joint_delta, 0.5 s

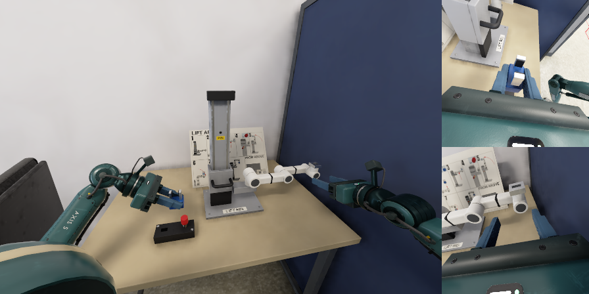R joints 60 34 -56 86 -125 30 9, 677 -82 170, 76 58 -28, 61 -79 1, 62. L joints -10 45 39 123 -81 86 -38, 374 330 148, 51 -68 -53, -80 -60 1, 27. Torso joints 256. Base. Head 28 22. Camera 111 43 482, 82 43 -38, 46 -89 0

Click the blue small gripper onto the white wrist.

R541429467357598455389500 L748579199515410383690473 B500500500 E499500
